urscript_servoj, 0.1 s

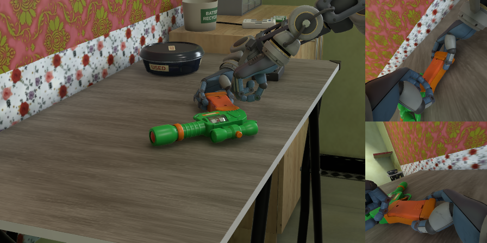R joints 32 80 33 44 40 67 -39, 860 -171 22, -26 85 -46, 95 30 0, 42, tips 13 13 105, 20 67 106, 5 68 105, -8 36 47. L joints -63 59 -56 89 46 20 11, 791 -119 42, 9 2 -100, -98 -19 -9, 0, tips 15 -32 90, 17 -42 91, 6 -37 54, -8 -35 49. Torso joints 398. Camera 664 1171 446, 19 -93 -33, -98 -20 -2
servoj([0.5591, 1.3998, 0.5708, 0.7765, 0.7060, 1.1611, -0.6802]) # right
rq_move(122) # right
set_thumb([0.013, 0.013, 0.105]) # right
set_index([0.020, 0.067, 0.106]) # right
set_middle([0.005, 0.068, 0.105]) # right
set_ring([-0.008, 0.036, 0.047]) # right
servoj([-1.0968, 1.0357, -0.9727, 1.5528, 0.7979, 0.3443, 0.1893]) # left
rq_move(255) # left
set_thumb([0.015, -0.032, 0.090]) # left
set_index([0.017, -0.042, 0.091]) # left
set_middle([0.006, -0.037, 0.054]) # left
set_ring([-0.008, -0.035, 0.049]) # left
set_torso([0.398])

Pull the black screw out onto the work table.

servoj([0.5599, 1.3992, 0.5716, 0.7789, 0.7072, 1.1580, -0.6818]) # right
rq_move(170) # right
set_thumb([0.014, 0.032, 0.101]) # right
set_index([0.019, 0.059, 0.105]) # right
set_middle([0.005, 0.059, 0.103]) # right
set_ring([-0.008, 0.035, 0.048]) # right
servoj([-1.1394, 1.0173, -0.9527, 1.6364, 0.8065, 0.2857, 0.1869]) # left
set_thumb([0.015, -0.034, 0.089]) # left
set_index([0.016, -0.039, 0.089]) # left
set_ring([-0.008, -0.034, 0.049]) # left
